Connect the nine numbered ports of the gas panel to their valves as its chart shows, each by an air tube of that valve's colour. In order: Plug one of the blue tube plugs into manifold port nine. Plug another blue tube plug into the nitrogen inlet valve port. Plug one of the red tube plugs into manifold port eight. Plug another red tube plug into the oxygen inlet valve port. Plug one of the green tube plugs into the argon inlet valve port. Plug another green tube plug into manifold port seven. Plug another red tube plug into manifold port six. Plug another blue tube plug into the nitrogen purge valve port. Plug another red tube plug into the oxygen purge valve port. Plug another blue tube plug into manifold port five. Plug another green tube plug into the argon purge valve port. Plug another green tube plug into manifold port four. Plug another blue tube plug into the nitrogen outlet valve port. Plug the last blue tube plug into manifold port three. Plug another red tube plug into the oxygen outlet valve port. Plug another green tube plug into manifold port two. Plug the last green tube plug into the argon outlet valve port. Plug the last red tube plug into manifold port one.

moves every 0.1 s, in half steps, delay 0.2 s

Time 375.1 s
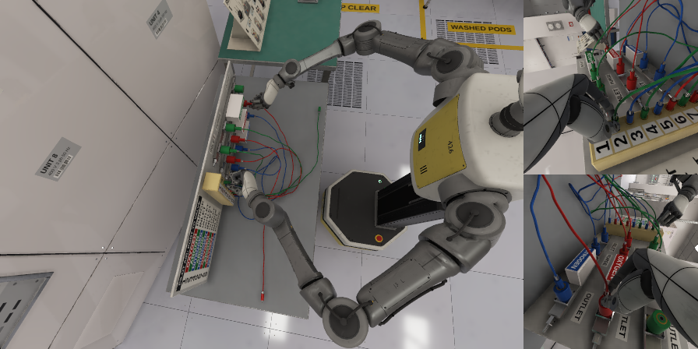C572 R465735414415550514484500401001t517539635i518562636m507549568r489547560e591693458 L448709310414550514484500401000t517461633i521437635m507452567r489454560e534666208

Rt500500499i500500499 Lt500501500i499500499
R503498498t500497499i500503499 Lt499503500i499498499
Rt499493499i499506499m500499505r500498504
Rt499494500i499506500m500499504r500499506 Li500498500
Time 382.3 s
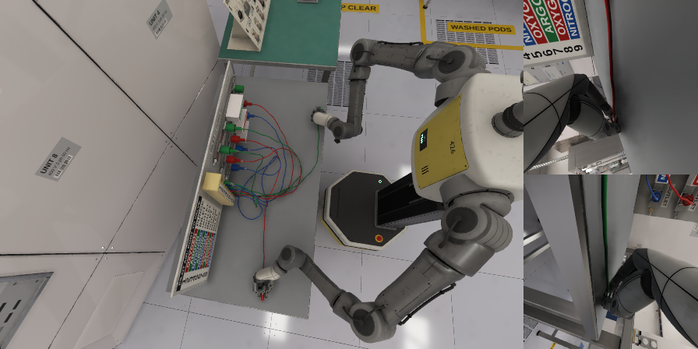C572 R551778428514550586401499517000t517538633i518561634m507548569r489545561e591705450 L474778205490550414599500489001t516463635i517438637m507453580r489457571e561704199

R501466497t501518493e531506515 L504460503501502497500t502477491i505527488m500500497r500500497
R492434498500492500500t501516494e540496526 L502428515500508500500t502482493i504522491m500500497r500500497e497456470
R485412497500482500500t501515495 L503408535500518500500t501488496i502514495m500500497r500500497e497444465
R471404493500474500500t501517494i502482493 L502402552500526500500t501487496m500500497r500499497e499442469
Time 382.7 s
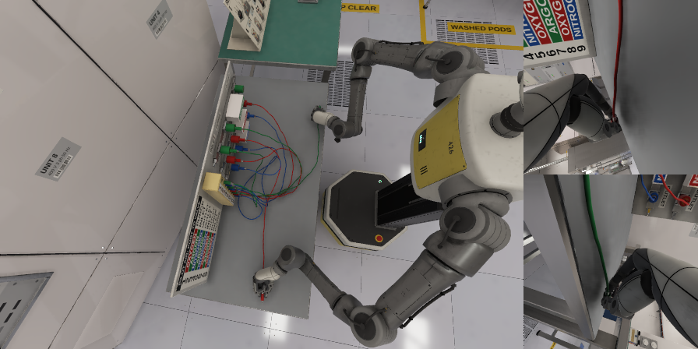C572 R551774427514550585401500517000t517539633i518562634m507548568r489546560e594705452 L474773205489550414599499487000t516462634i518439636m507453575r489456567e561702197

R463406491500470500500t501517494 L498402558500530500500t502484495i503517494m500500497r500499497e499446473
R460408490500468500500t502519494i503482493 L497406561500530500500t502482494i503519493m500500497r500499497e498446476
R460408490501466502500t502519493 L500406562500530500500t502479493i504521492m500500497r500499498e497448479
R460408490501466502500t502519493 L501404564500532500500t502477492i504524490m500499497e496446481
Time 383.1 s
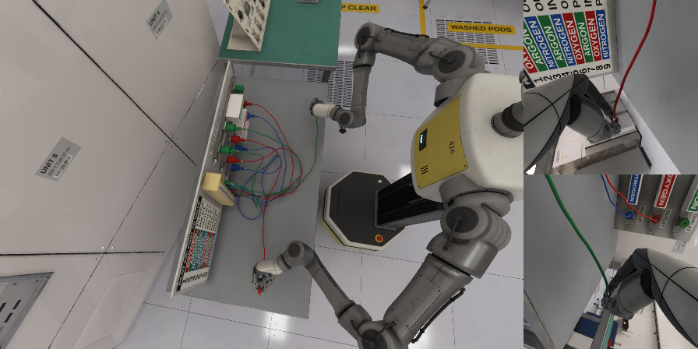C572 R545757426500550586400500500001t517538633i517562634m507548568r489546560e594695458 L473756215475550417596500471000t516463634i517439636m507453572r489456563e562690190

R461410492500466500500t501518493i502481492 L501406564500532500500t503476491i503525489r500498499e496446484
R461408492500466500500t502518494 L498406563500532500500t503477491i500526488
R460408490500466500500t502518493 L497406561500532500500t503477491m500499499
R458410491500466500500t502518493 L499406560500532500500t503477491i504525489
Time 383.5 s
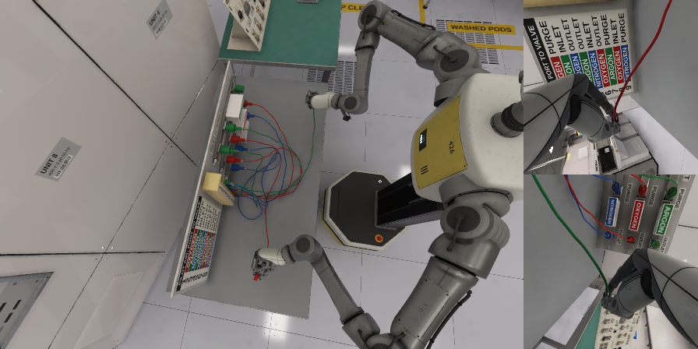C572 R534735423476550583404500472000t517539633i517562634m507548568r489546560e594678465 L472734230455550426585500448000t517462634i519439637m507452568r489454561e561678185

R458414491500466500500t502518493 L499406560500530500500
R457422492499466503500t502518493 L499410564503532501500e490448499
R454434491498464501500t502518493 L498414570502534499500
R449446492498464501500t502518493 L498426574500536500500
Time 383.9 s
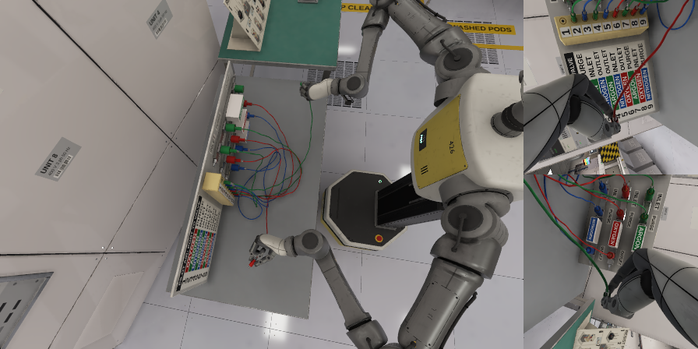C572 R524716421456550575414501449000t517539633i517562634m507548568r489546560e599660470 L471714243439550438571499430001t517462634i517439636m507451568r489453560e561667183

R447456491498464501500t502518493e525448507 L498438582500538500500
R447470491498464501500t502518493e514458501 L496454587502540499500
R444480490500464500500t502518493e507474501 L495468590503540501500
R442490491500464500500t502518494 L494484592501540502500
